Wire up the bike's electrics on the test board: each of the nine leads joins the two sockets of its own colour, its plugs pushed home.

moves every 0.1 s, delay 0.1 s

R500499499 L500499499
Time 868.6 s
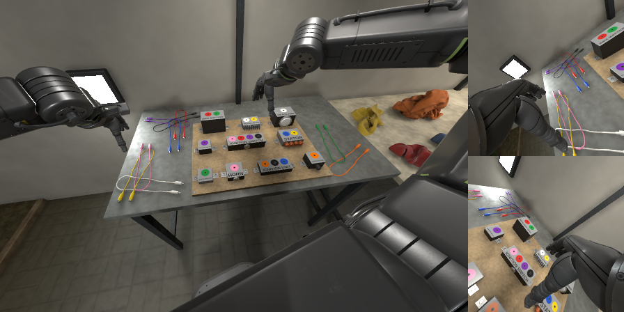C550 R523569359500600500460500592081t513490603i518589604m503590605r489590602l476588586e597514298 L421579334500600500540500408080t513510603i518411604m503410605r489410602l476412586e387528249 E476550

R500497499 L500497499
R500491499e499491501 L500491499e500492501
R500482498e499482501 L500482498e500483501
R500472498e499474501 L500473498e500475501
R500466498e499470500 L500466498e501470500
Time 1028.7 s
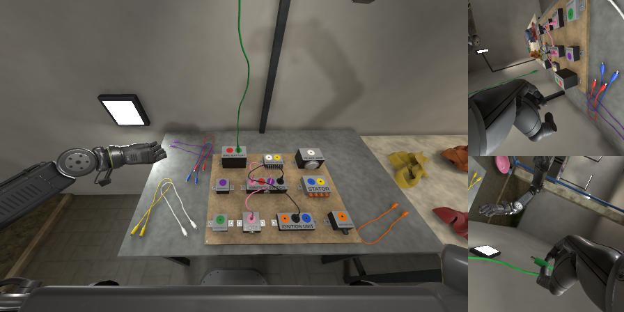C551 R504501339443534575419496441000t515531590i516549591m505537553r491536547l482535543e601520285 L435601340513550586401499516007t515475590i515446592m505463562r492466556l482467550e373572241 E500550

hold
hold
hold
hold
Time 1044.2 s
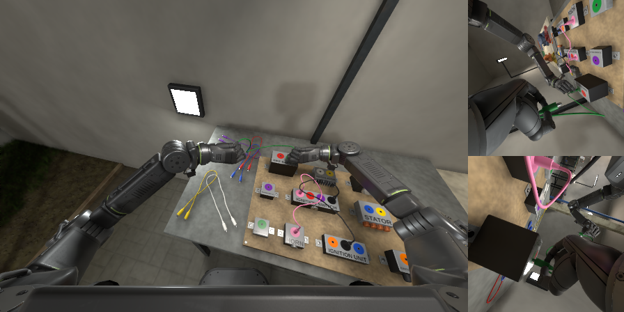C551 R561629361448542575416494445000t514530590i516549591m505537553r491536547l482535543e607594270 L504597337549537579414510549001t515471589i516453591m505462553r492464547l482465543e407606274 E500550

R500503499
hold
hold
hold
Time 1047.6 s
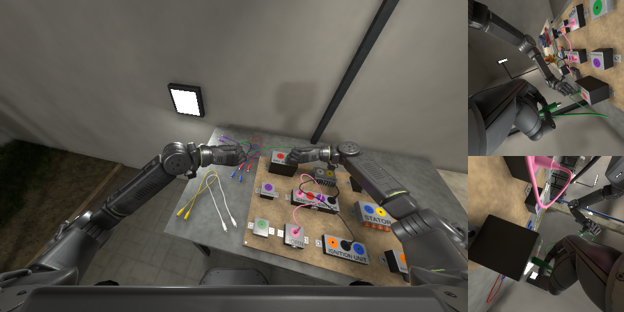C551 R561629360448542575416494446004t517528591i516550592m505538553r492536547l482536542e607594269 L506599333551537578415510551001t515471589i516453591m505462553r492464547l482465543e408608271 E500550

R511480473499500499500t500496500i500503500m500499501r500500501l500500501 L524535454500507500500
R514477463499501498500t498492500i499509500m500499505r500499504l500498502e526486465 L526540450500507500500
R515475454499502498500t497487501i498513500m500498506r500499503l501498505e528484455 L527542448500507500500
R515477446499502498500t495485501i497516500m500499506r500498505l500499503e526485448 L527543449499507500500
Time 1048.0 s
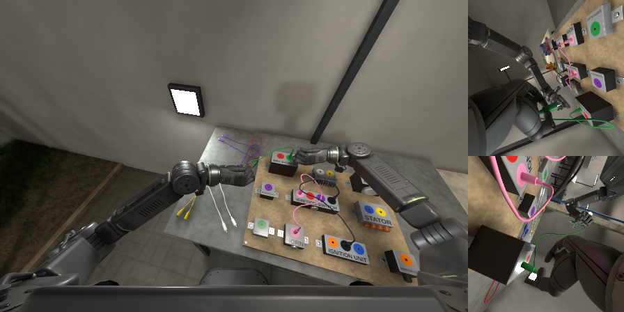C551 R565623351450543575416495447012t516522591i515556592m505537555r492536549l482534544e616590258 L514610319557537574419510558001t515471589i516453591m505462553r492464547l482465543e410614263 E500550

R515480442499501498500t497488501i498511500m500500505r500500503l500499505e522485444 L527544449499508500500
R514484440499501498500t498494499m500500504r500500503e517486442 L525543453500507500500
R513488439499501498500r500500502e510491440 L521541459500507500500
R513491438499501497500e503496438 L516536467500506500500
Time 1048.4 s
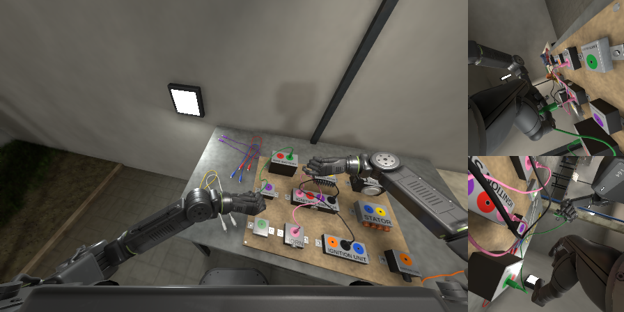C551 R570616333453545576414496449031t513509592i513570592m505536562r492535553l482533549e622585239 L523625303563537569424510564001t515471589i516453591m505462553r492464547l482465543e413619256 E500550

R513494438498501497500e497499436 L511531475499505500500
R513497441498502497500r500499501e492500438 L507525483500504500500
R513500446498502497500e488502444 L504520490
R511502455e487502453 L501514495
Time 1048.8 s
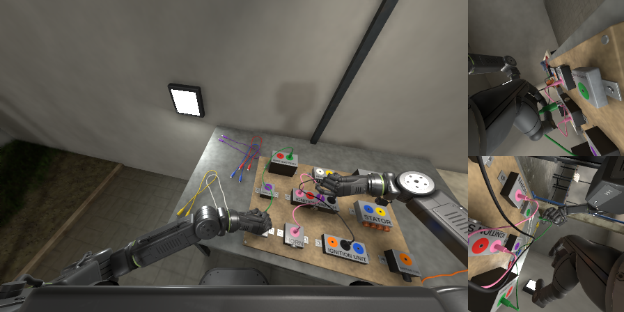C551 R575615314456548576413498450031t512509591i513570592m505536562r492534555l482533550e620585219 L527635296566537565427510568001t515471589i516453591m505462553r492464547l482465543e414619255 E500550

R508503465499501498500r500500501e488502464
R505502477499501498500 L499503499
R503502487 L499501500
hold
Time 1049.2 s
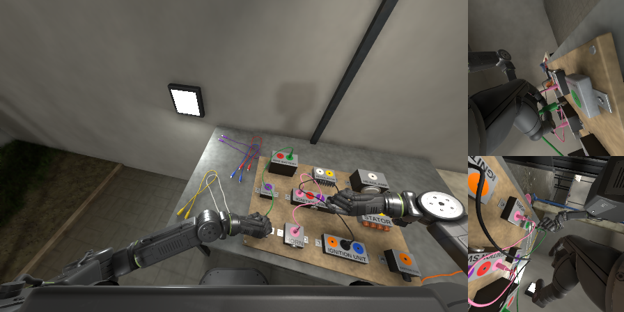C551 R578615303458550576412500452031t512509591i513570592m505536562r492534556l482533550e617585209 L528638295567537565428510568001t515471589i516453591m505462553r492464547l482465543e414619255 E500550

hold
hold
R499499499
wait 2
R498499499
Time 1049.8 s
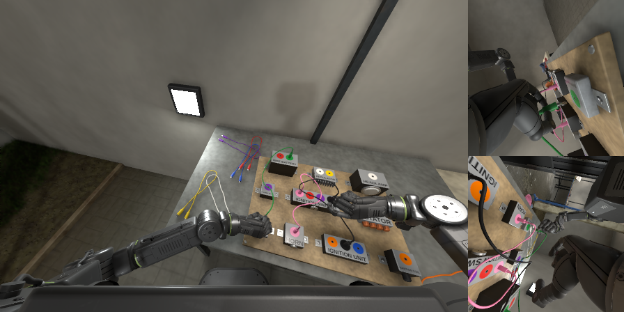C551 R578616302458550576412500452031t512509591i513570592m505536562r492534556l482533550e617585209 L528638295567537565428510568001t515471589i516453591m505462553r492464547l482465543e414619255 E500550

hold
R498499500
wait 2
R499499499
hold
L499500499
L498503499500500499500
L498507499499501498500
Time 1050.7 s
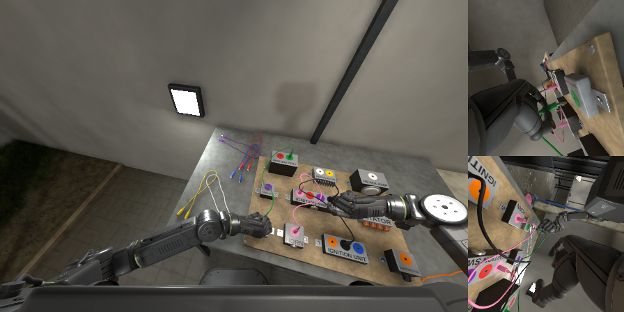C551 R578615302458550576412500452031t512509591i513570592m505536562r492534556l482533550e617585209 L528638295567537565428510568001t515471589i516453591m505462553r492464547l482465543e414619256 E500550

L498510499
L498511500499500498500
L498510500
L498508500
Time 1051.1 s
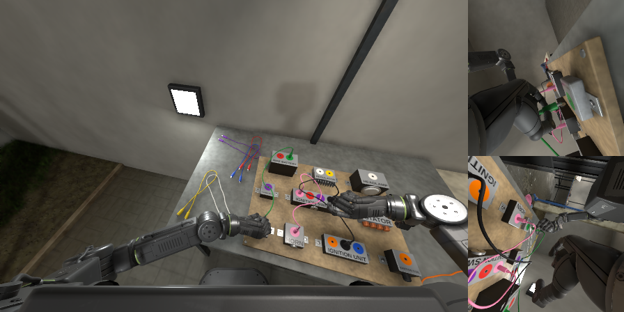C551 R578615302458550576412500452031t512509591i513570592m505536562r492534556l482533550e617585209 L527641295568536564428513569001t515471589i516453591m505462553r492464547l482465543e413618258 E500550

L499505499
hold
hold
hold
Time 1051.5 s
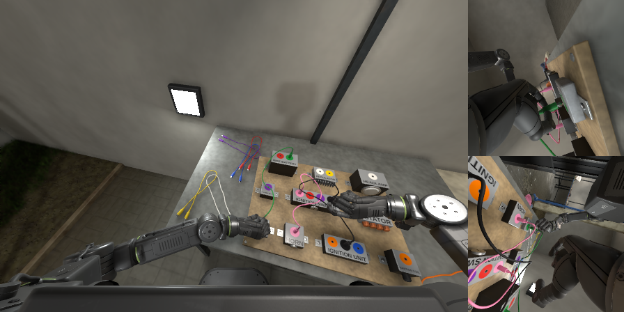C551 R578615302458550576412500452031t512509591i513570592m505536562r492534556l482533550e617585209 L527643295568536564428513568001t515471589i516453591m505462553r492464547l482465543e413618258 E500550

L499500499
L499501499
L499503499
L499504499
L499505499
L499505499
